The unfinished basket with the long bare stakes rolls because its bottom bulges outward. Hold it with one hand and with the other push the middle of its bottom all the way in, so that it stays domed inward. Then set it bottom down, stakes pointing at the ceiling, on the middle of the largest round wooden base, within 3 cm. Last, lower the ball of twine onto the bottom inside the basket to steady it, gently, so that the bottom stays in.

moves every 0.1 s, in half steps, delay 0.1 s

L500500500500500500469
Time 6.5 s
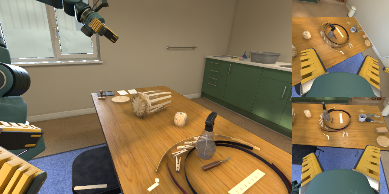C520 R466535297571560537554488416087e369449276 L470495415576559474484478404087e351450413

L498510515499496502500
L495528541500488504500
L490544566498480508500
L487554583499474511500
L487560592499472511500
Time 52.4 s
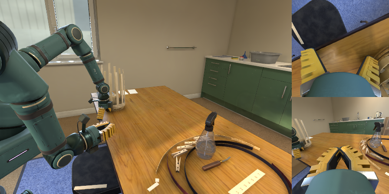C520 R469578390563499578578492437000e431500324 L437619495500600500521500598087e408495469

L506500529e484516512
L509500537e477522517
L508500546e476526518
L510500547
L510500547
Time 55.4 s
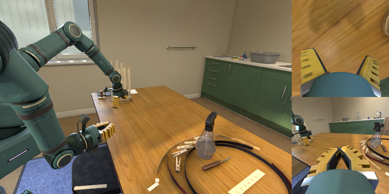C520 R469578390563499578578492437000e431500324 L464601508514598517538479590087e409491467

L558456443515516490500
L551460451512514491500
L538470462508512493500
L523484476506506497500
R499500502 L512492491e504494493
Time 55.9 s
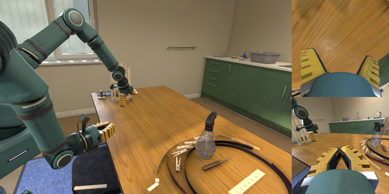C520 R469578390563498578578492437000e431500324 L478590493525593526547465581087e418480455

hold
L499500502
L501500498500502500500
hold
hold
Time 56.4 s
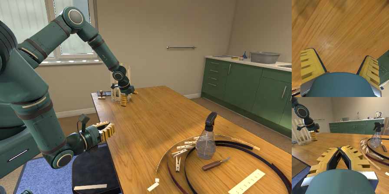C520 R469578390563499578578492437000e431500324 L480589492526593527548463580087e419479454

hold
hold
hold
hold
hold
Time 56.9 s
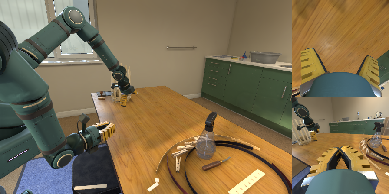C520 R469578390563499578578492437000e431500324 L480589492526593527548463580087e419479454

hold
hold
hold
hold
hold
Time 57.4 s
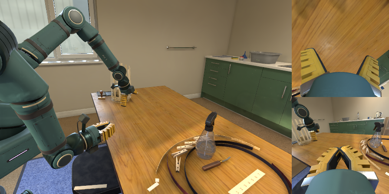C520 R469578390563499578578492437000e431500324 L480589492526593527548463580087e419479454

done
